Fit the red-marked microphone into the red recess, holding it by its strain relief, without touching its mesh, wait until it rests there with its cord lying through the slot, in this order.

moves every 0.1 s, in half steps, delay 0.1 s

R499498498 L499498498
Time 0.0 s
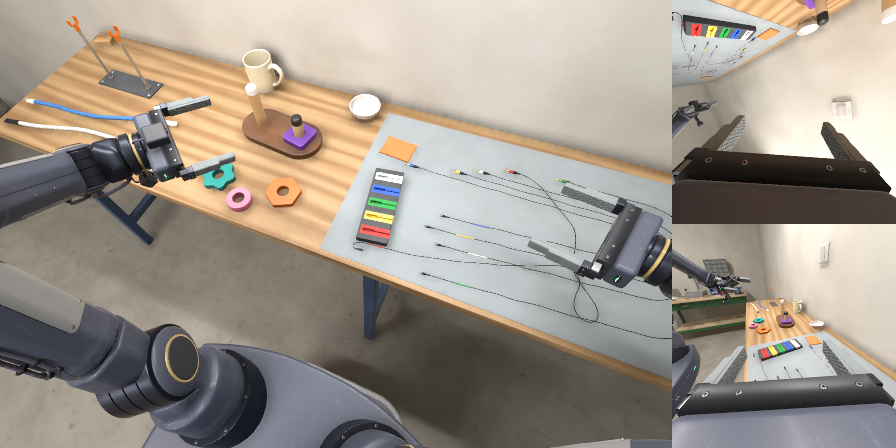C560 R578630323424514563563498577110e577582237 L444619367588513546459469586110e398561280

L503502497499500503500
L510508492499500507500
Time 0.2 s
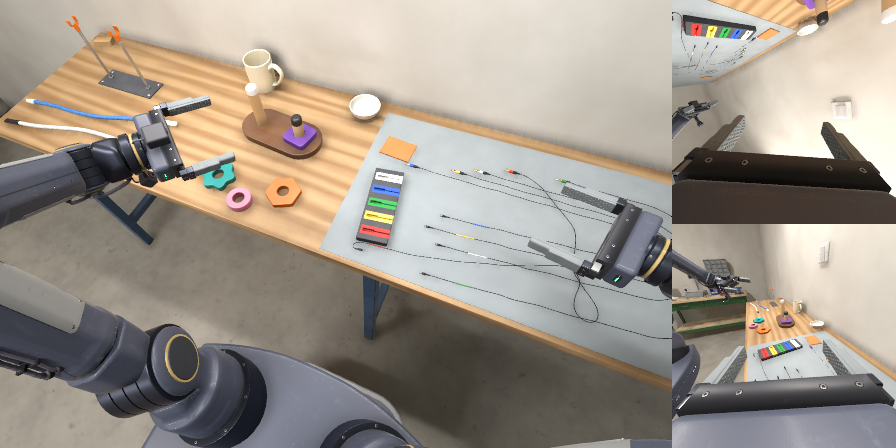C560 R578630323424514563563498577110e577582237 L444619367588513546459470586110e398561280

L524520484498502516500
L538530476495502526500
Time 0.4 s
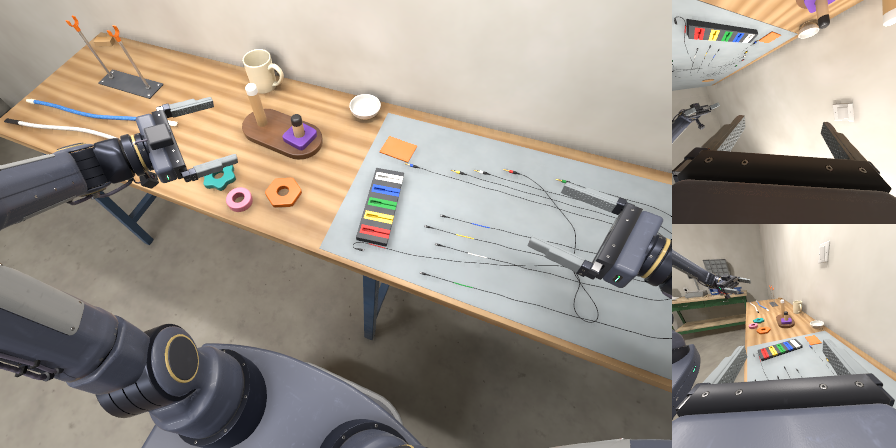C560 R578630323424514563563498577110e577582237 L446620366587516546460469586110e398561279

L547538472492504533500
L551540471491504536500
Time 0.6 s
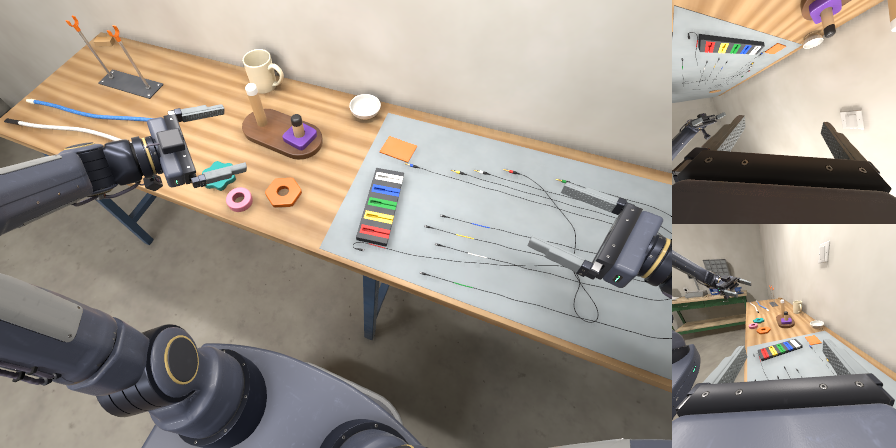C560 R578630323424514563563498577110e577582237 L450624363586526545465467587110e399561276

L553544470491504536500
L552542468493502535500
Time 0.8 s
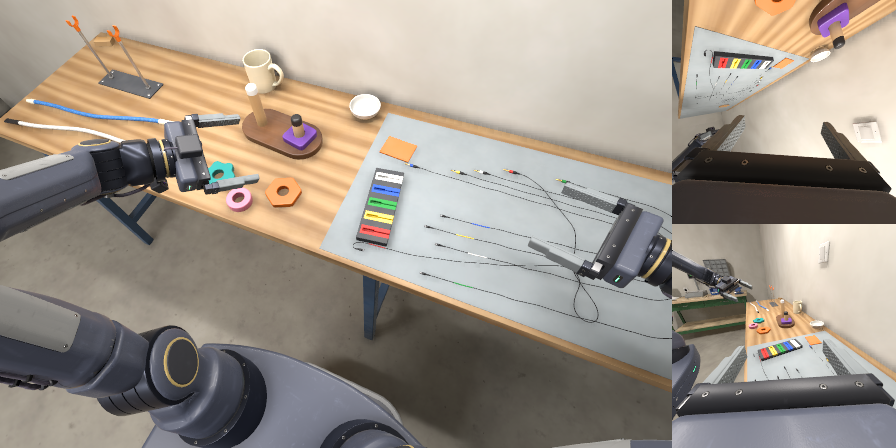C560 R578630323424514563563498577110e577582237 L456628361582539542471466589110e399560273

L550542469491502536500
L549540472491504536500
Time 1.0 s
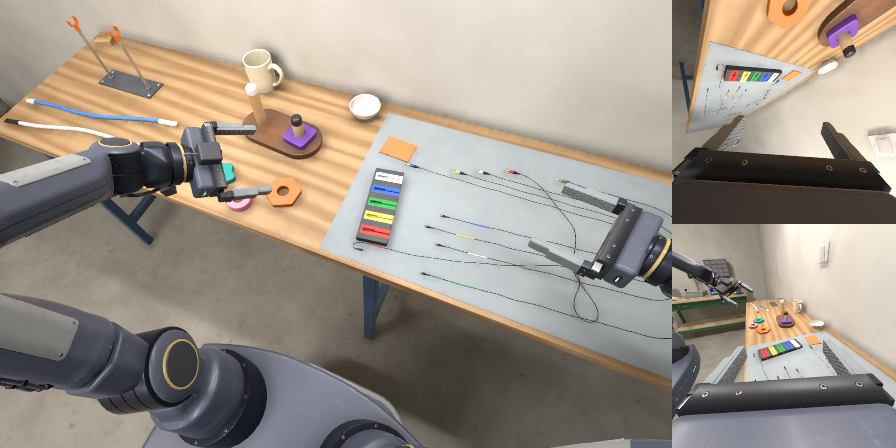C560 R578630323424514563563498577110e577582237 L462633357577550540476465590110e399560272

L547540472491504536500
L549540472493504535500
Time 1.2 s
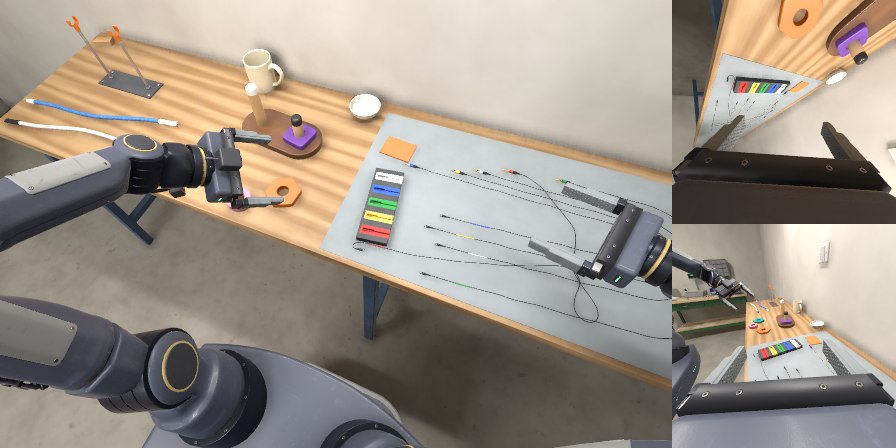C560 R578630323424514563563498577110e577582237 L467637355570561537482465592110e398560272

L547538472493504535500
L540536475492502533500
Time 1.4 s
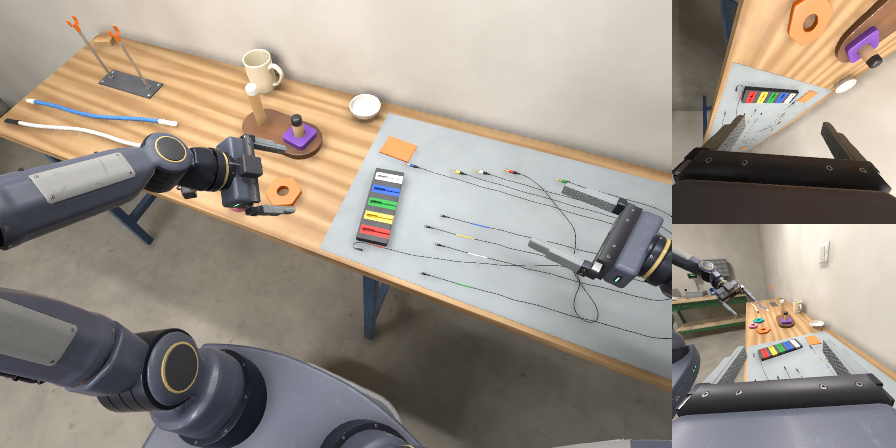C560 R578630323424514563563498577110e577582237 L473643351560573533490466593110e398561277

L539534478492502533500
L540536475492502533500
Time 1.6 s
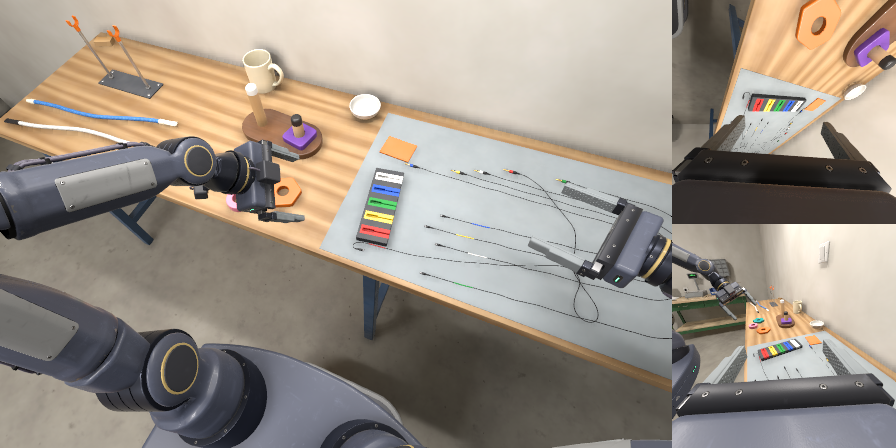C560 R578630323424514563563498577110e577582237 L477645349554578532493467594110e398561279

L542538476493502535460
L539538478493502535460
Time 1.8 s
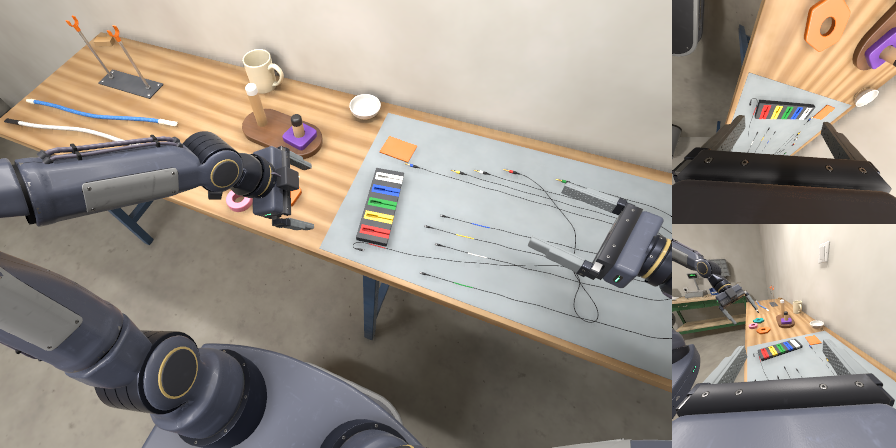C560 R578630323424514563563498577110e577582237 L481649347544585528498469595110e400562286

L537536481493502535460
L536536481493502537500e571512569
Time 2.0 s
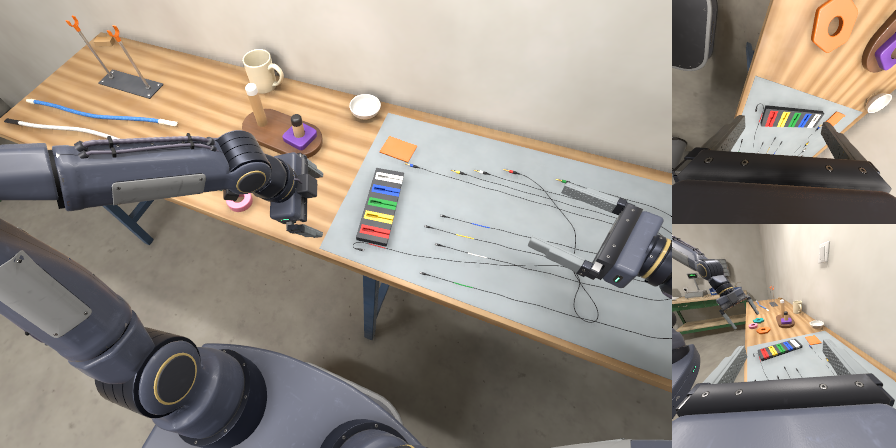C560 R578630323424514563563498577110e577582237 L486653345533591526503472596110e404563295

L534536482493502535500
L533536480493504537460
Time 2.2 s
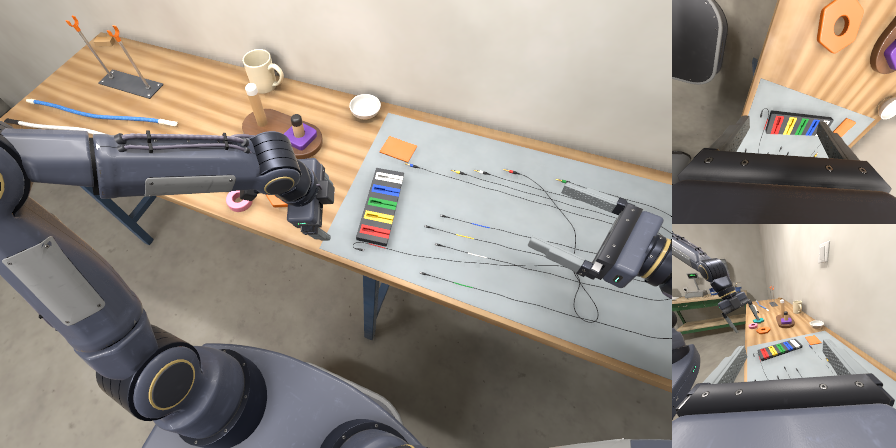C560 R578630323424514563563498577110e577582237 L490657343521595523508475597090e410565302

L529534482493504535460
L529532482493504535460
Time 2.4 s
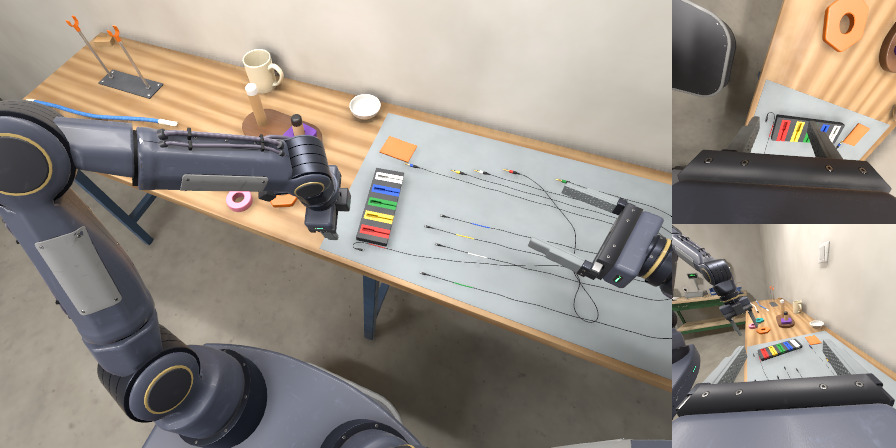C560 R579630323424514563563498577110e577581237 L493661341508598520512479597061e419566308

L528534484491502536460
L524532486491502536470
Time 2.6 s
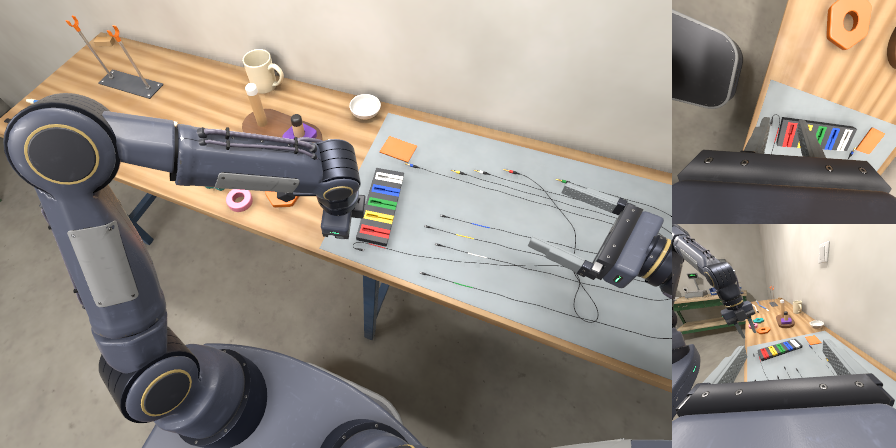C560 R579630323424514563563498577110e577581237 L496664339496598517516483597032e428569313

L521532487491504536500
L517530489493504535500
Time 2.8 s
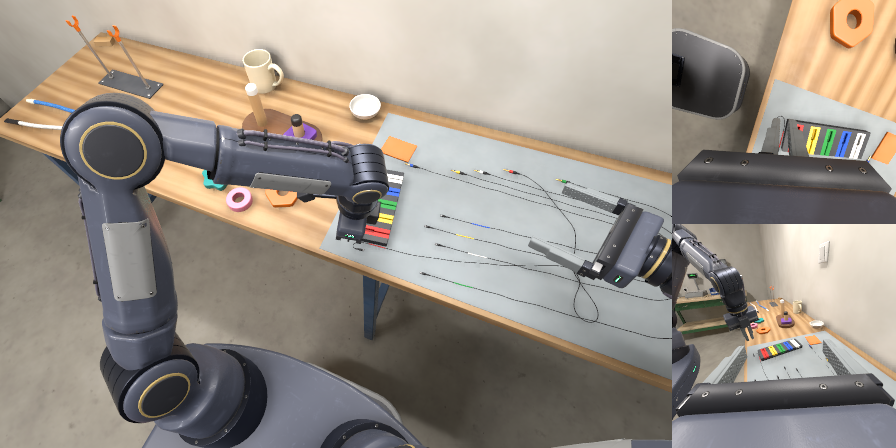C560 R579630323424514563563498577110e577581237 L499668338483598514518489598009e438573317

L514530492494504533500
L510530494495502530500
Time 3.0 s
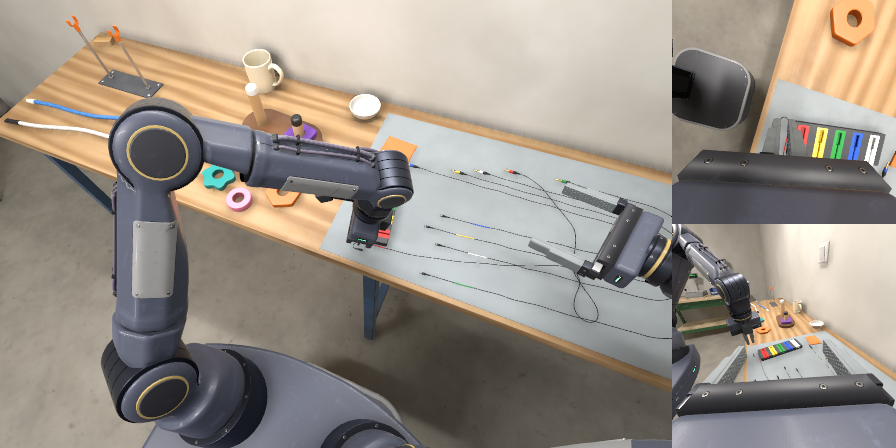C560 R579630323424514563563498577110e577581237 L501671337471595512520494598009e447577319

L509528494494502524500
L505526496
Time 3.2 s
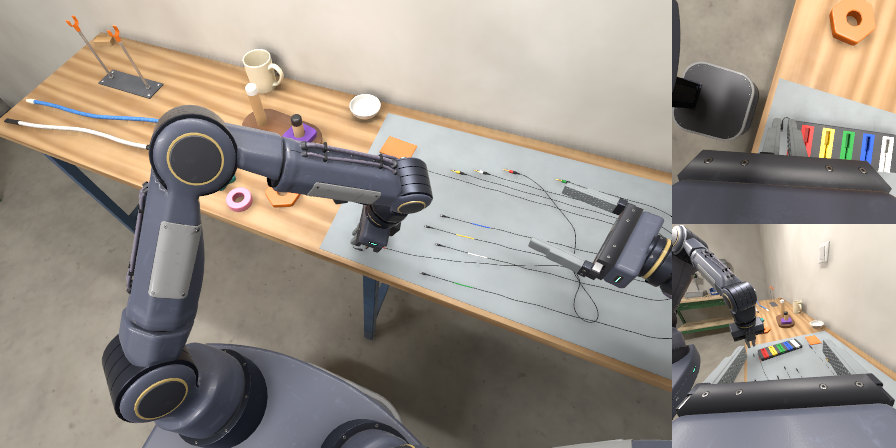C560 R579630323424514563563498577110e577581237 L502674337461592510522499598009e455582320

L501520497
L497512499e501510508
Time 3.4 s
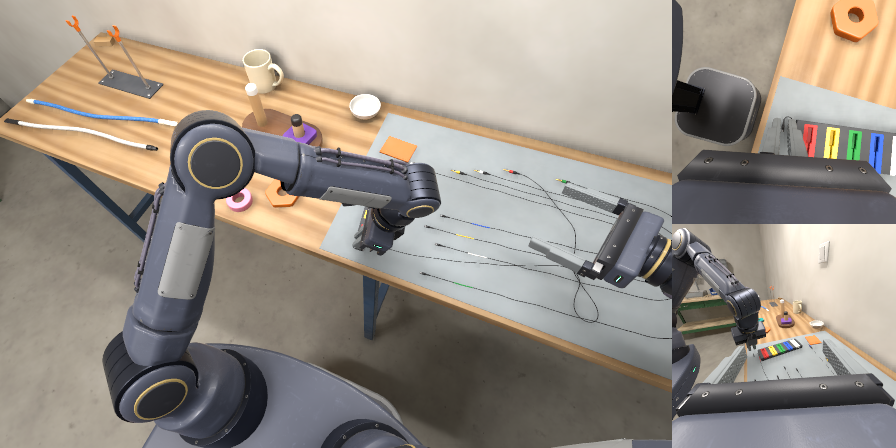C560 R579630323424514563563498577110e577581237 L503677336458591509522500598009e459585321

hold
hold
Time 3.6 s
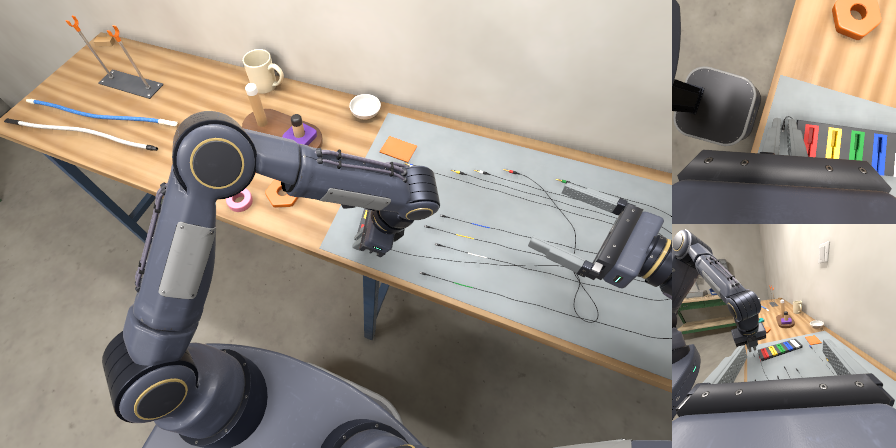C560 R579630323424514563563498577110e576581237 L503678336459591509522500598009e460585321

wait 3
L497498499
hold
hold
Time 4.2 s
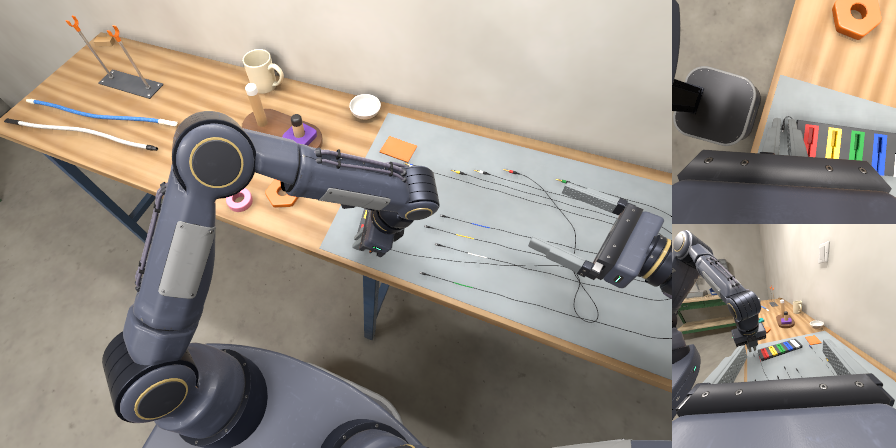C560 R579630323424514563563498577110e576582237 L503678336459591509522500598009e459586322

L492502501500504500500
L488506503500506500500
L486514503500508500500
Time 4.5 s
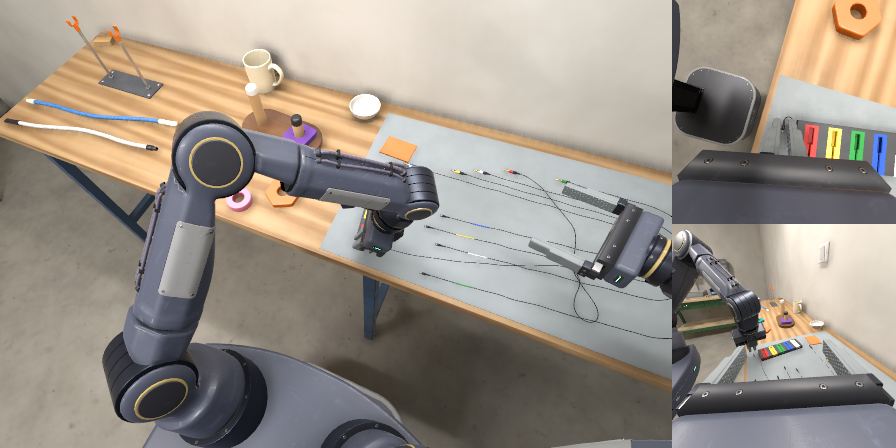C560 R579630323424514563563498577110e576582237 L502678337459591510524500597009e459585322

L488520503500508500500
L492522501
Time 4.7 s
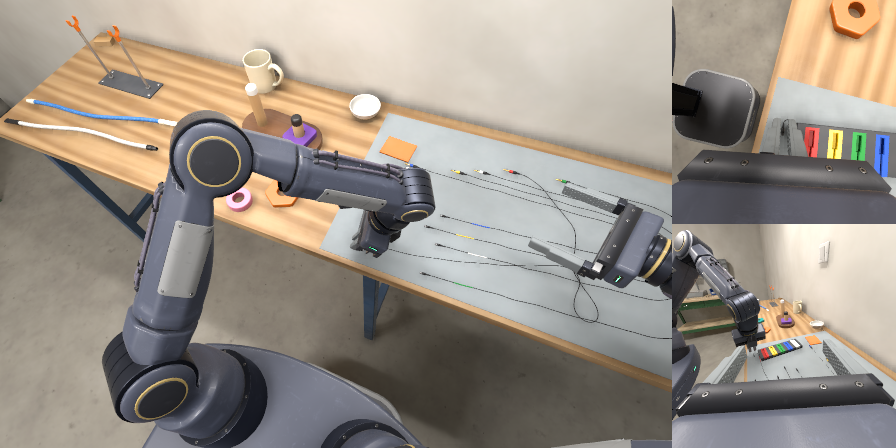C560 R579630323424514563563498577110e576582237 L501680337459591511526500597009e459586322

L496520500
L497514499
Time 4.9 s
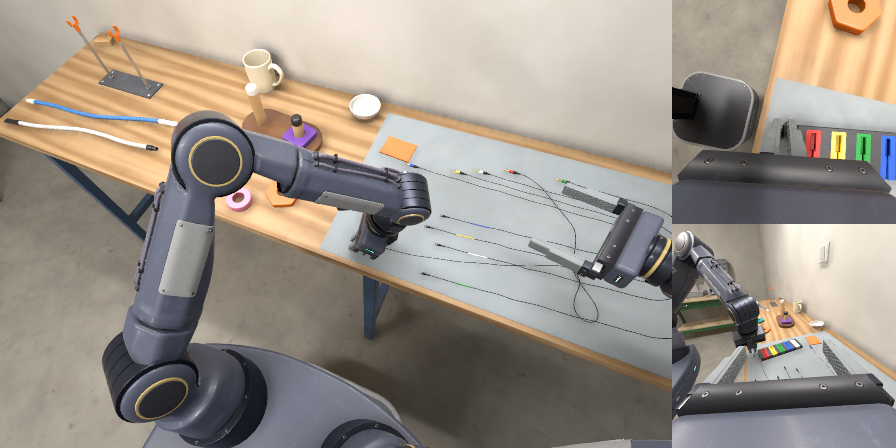C560 R579630323424514563563498577110e576582237 L501682337459591512528500596009e459586323

L497508499
hold
